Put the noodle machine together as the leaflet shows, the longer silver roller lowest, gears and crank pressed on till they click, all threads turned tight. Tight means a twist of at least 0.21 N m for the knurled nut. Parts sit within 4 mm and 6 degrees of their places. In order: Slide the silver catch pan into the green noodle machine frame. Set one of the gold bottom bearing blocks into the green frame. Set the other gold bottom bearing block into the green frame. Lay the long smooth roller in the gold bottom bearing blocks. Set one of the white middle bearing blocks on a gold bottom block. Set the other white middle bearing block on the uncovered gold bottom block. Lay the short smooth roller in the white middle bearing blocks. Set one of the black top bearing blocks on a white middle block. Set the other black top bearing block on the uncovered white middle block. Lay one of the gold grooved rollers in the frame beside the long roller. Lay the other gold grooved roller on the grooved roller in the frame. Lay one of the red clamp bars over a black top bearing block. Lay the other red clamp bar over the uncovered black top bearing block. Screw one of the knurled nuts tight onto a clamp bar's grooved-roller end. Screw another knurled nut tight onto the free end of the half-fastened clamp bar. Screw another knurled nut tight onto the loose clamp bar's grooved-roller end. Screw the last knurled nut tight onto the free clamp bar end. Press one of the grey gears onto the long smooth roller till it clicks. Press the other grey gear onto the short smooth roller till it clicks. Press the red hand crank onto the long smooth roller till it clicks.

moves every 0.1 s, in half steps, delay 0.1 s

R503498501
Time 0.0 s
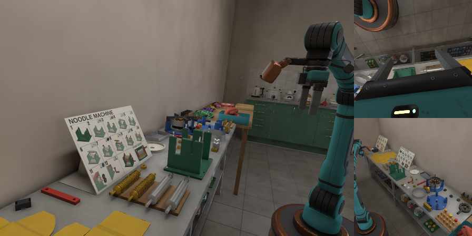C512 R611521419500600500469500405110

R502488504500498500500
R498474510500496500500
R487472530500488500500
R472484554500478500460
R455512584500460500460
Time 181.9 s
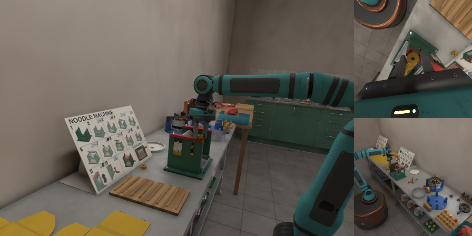C512 R532567469500600500420500440037

R502498499499356503500
R502498499498356501500
R502498499498356501500
R502498499500358500500
R504498498500364500500
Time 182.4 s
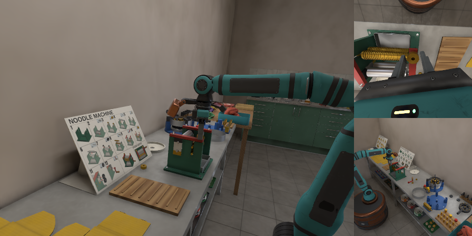C512 R532567469500600499511499401037

R504498498500396500500
R502498499498432501483
R502498499498466501500
hold
R502498499
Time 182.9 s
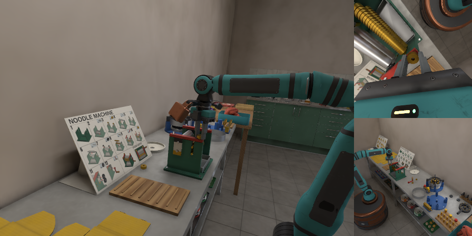C512 R532567469500600499565499424028

hold
R502498499500502500491
hold
hold
hold
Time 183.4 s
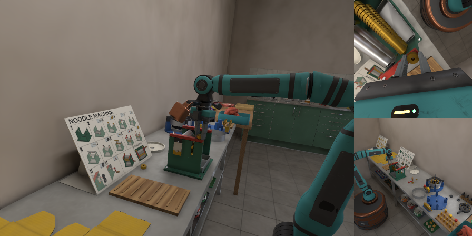C512 R532567469500600499565499424028

R502498499500546500500
R502498499500592500500
R502498499500626500500
R502498499500636500500
R502498499500640500500
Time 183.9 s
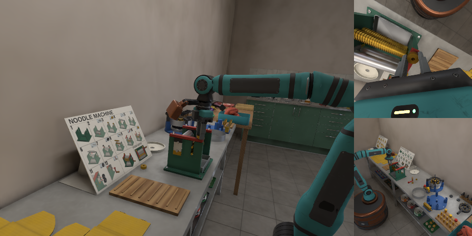C512 R532567469500600499511499401027

R502498499500640500500
R502498499500640500500
R502498499500640500500
R502498499500640500500
R503498501500640500500
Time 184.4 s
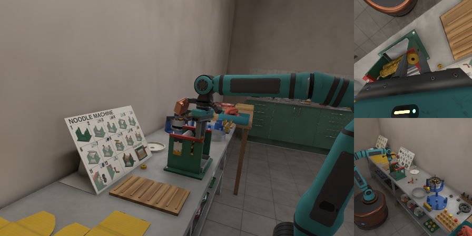C512 R532567469499600500422499438027

R503498501500638500500
R503498501500638500500
R503498501500640500500
R503498501500640500500
R503498501500638500500
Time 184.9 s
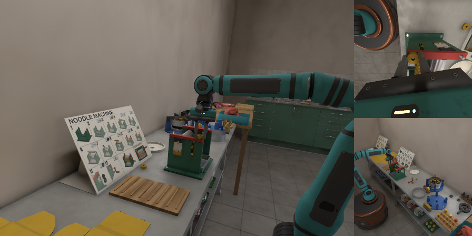C512 R532567469499600501405499532027

R503498501500614500500
R503498501500578500500
R503498501500542500500
hold
hold
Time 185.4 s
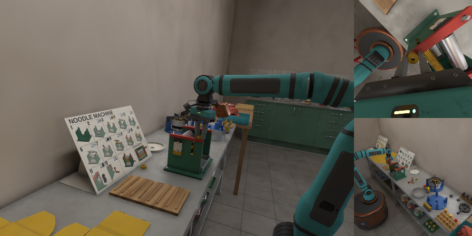C512 R532567469500600501435499576027

hold
hold
R503498501500502500511
hold
hold
R502498499500502500500
